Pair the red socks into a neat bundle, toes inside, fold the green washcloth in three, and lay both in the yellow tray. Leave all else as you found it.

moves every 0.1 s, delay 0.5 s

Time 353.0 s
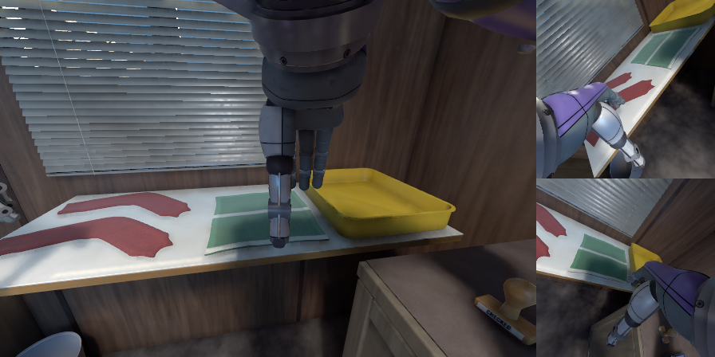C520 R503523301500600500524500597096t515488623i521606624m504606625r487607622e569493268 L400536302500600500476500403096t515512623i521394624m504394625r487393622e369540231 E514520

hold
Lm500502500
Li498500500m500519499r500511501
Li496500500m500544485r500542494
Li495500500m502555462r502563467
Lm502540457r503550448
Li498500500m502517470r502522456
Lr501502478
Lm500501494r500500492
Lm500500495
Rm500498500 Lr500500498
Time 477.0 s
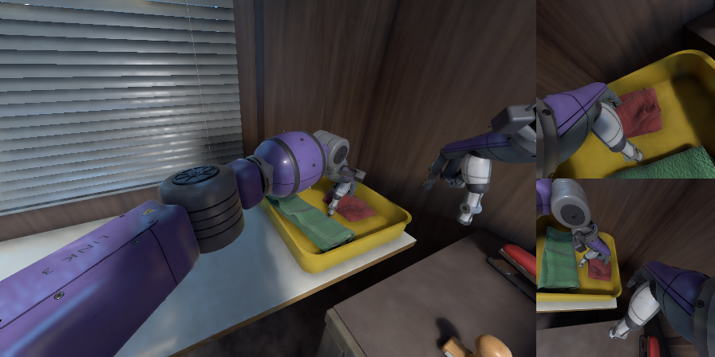C530 R575552326500600500512500599058t515497624i515597626m507543574r490541566e614516239 L551588370500600500427500432061t515505624i515402625m506456574r490459566e476541306 E512530

L482471484500492500500
L478475480500490500500
L477479478500490500500
L476482477499489500500
L476485478499489500500e471486501
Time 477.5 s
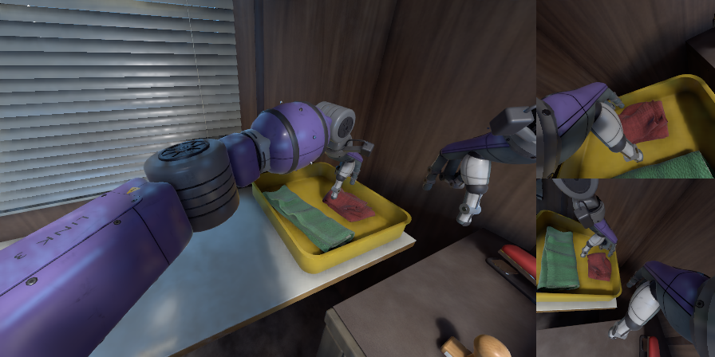C530 R575552326500600500512500599058t515497624i515597626m507543574r490541566e614516239 L550573369500600500428500431061t515505624i515402625m506456574r490459566e473532307 E512530

L477486478499490500500e474485499
L478486479500491500500
L479488479499491501500
L480486481499491500500
L481488482499491500500
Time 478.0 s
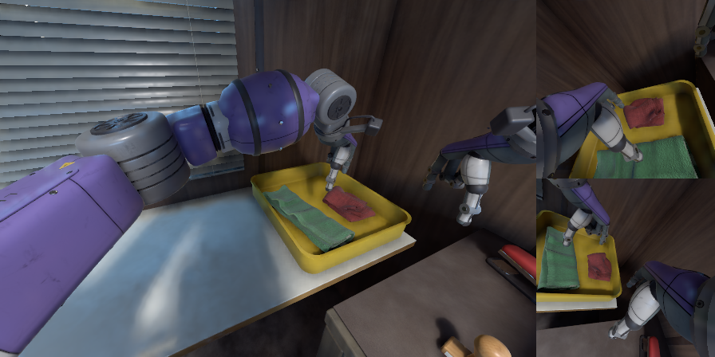C530 R575552326500600500512500599058t515497624i515597626m507543574r490541566e614516239 L539560359500600501441501420061t515505624i515402625m506456574r490459566e456525311 E512530

L483490484500492500500
L490493490500495501500
L496497496
hold
hold
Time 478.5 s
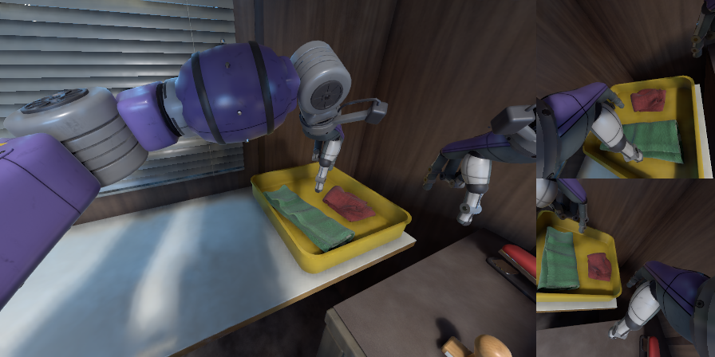C530 R575552326500600500512500599058t515497624i515597626m507543574r490541566e614516239 L528553348501600500455500411061t515505624i515402625m506456574r490459566e444519310 E512530

hold
hold
hold
hold
hold
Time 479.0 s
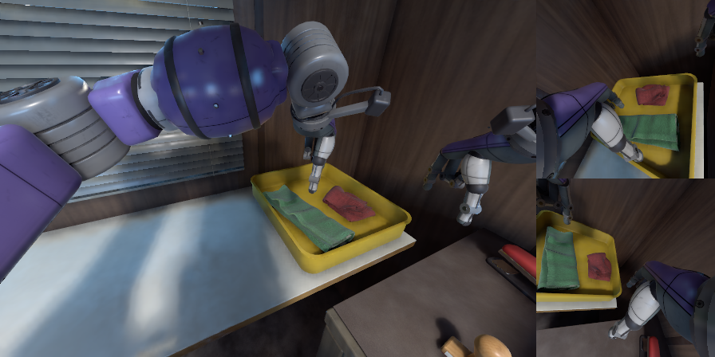C530 R575552326500600500512500599058t515497624i515597626m507543574r490541566e614516239 L523550344500600500463500407061t515505624i515402625m506456574r490459566e440517309 E512530

hold
hold
hold
hold
hold
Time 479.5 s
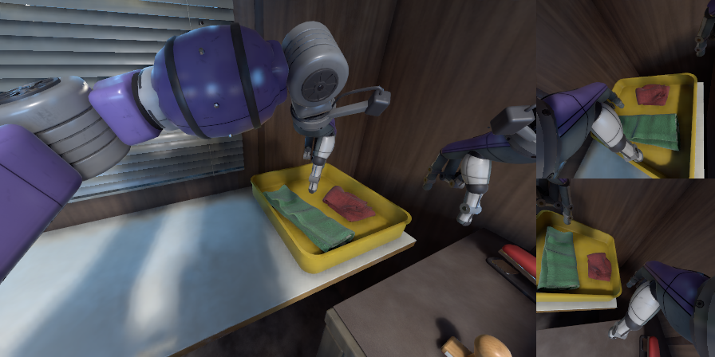C530 R575552326500600500512500599058t515497624i515597626m507543574r490541566e614516239 L523550344500600500462500407061t515505624i515402625m506456574r490459566e440517309 E512530

hold
hold
hold
hold
hold
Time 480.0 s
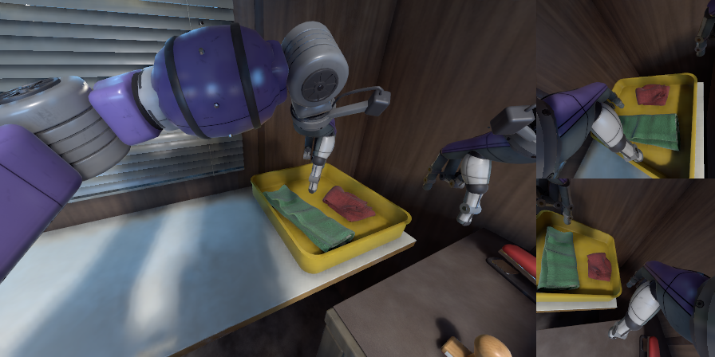C530 R575552326500600500512500599058t515497624i515597626m507543574r490541566e614516239 L523550344500600500462500407061t515505624i515402625m506456574r490459566e440517309 E512530

done
